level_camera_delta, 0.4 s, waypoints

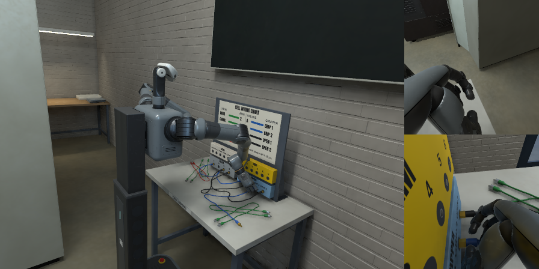R 376 759 1459, 51 80 33, 25 23 -94, 9, tips 18 29 108, 26 64 109, 6 44 75, -13 40 69. L -195 583 1831, -7 87 50, 81 -24 53, 8, tips 17 -29 107, 25 -64 108, 6 -43 74, -13 -40 67. Base. Camera 807, 2 27 96, 100 -6 0

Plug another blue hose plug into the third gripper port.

R500496498500500500499t500501500i500499500m500501500r500500499 L500500500500501499501t500501500i500500500m500500500r500500501 B500500500
